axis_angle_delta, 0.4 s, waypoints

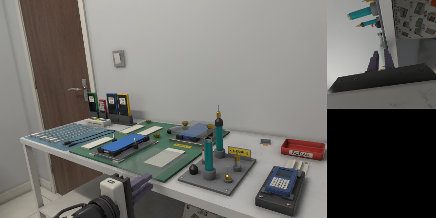R 748 -247 871, 99 -16 1, 1 0 -100, 16. Base. Camera 310 -552 1169, 86 47 -21, 47 -88 -8

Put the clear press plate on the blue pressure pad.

position: 2.5 -0.4 0.0; rotation: -0.49 0.65 -0.57 0.1
base: 0.0 0.0 0.0
